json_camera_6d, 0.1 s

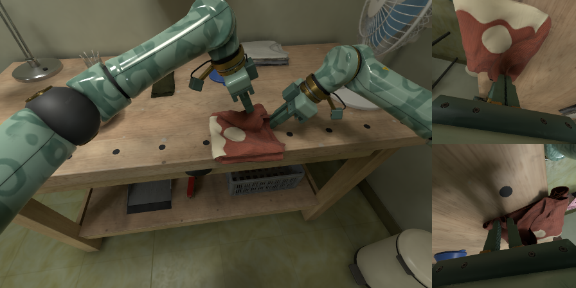R 161 -65 543, -54 48 69, -20 73 -66, 14. L 84 -96 486, 42 56 71, -13 -74 66, 2. Base. Head 0 50. Camera 1279, 0 -64 -77
{"right": {"position": [0.161, -0.065, 0.543], "rotation": [0.819, 0.490, 0.298, -0.196, 0.727, -0.658], "gripper": 0.014}, "left": {"position": [0.084, -0.096, 0.486], "rotation": [-0.897, 0.369, 0.243, -0.126, -0.740, 0.660], "gripper": 0.002}, "base": [0.000, 0.000, 0.000], "head": [0.001, 0.873]}

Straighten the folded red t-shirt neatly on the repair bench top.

{"right": {"position": [0.166, -0.066, 0.537], "rotation": [0.819, 0.490, 0.298, -0.196, 0.727, -0.658], "gripper": 0.014}, "left": {"position": [0.084, -0.096, 0.486], "rotation": [-0.897, 0.369, 0.243, -0.126, -0.740, 0.660], "gripper": 0.000}, "base": [0.000, 0.000, 0.000], "head": [0.001, 0.873]}
